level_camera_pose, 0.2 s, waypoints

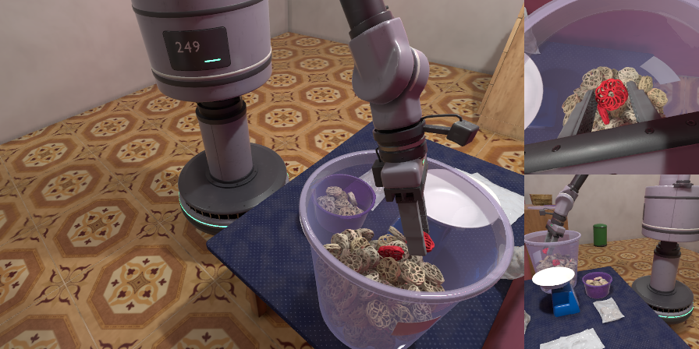R 222 418 317, 24 90 -35, -47 -21 -86, 46. Camera 654, -5 65 76, 100 7 0
R555604329524590465453479414046

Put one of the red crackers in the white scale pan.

R557597334524591466453480414044
